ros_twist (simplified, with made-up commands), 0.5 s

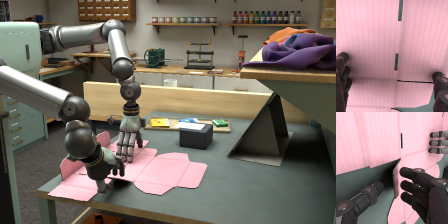R 683 -185 888, -9 67 -74, -11 73 68, 26, tips 0 -22 145, 23 21 146, 0 21 146, -23 21 147. L 600 80 867, 1 0 -100, -11 99 -1, 126, tips 0 76 145, 23 -74 147, 0 -74 146, -23 -74 146. Base. Camera 1223 -973 1352, -40 88 -26, 91 41 0

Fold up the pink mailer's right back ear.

right_twist: {linear: {x: 0.000, y: 0.014, z: -0.005}, angular: {x: 0.00, y: 0.00, z: 0.00}}
right_gripper: {position: 0.026}
right_thumb: {thumb_x: 0.000, thumb_y: 0.000, thumb_z: 0.000}
right_index: {index_x: 0.000, index_y: 0.000, index_z: 0.000}
right_middle: {middle_x: 0.000, middle_y: 0.000, middle_z: 0.000}
right_ring: {ring_x: 0.000, ring_y: 0.000, ring_z: 0.000}
left_twist: {linear: {x: 0.000, y: 0.000, z: 0.000}, angular: {x: 0.00, y: 0.00, z: 0.00}}
left_gripper: {position: 0.117}
left_thumb: {thumb_x: 0.000, thumb_y: 0.000, thumb_z: 0.000}
left_index: {index_x: 0.000, index_y: 0.000, index_z: 0.000}
left_middle: {middle_x: 0.000, middle_y: 0.000, middle_z: 0.000}
left_ring: {ring_x: 0.000, ring_y: 0.000, ring_z: 0.000}
cmd_vel: {linear: {x: 0.000, y: -0.001}, angular: {z: -0.001}}
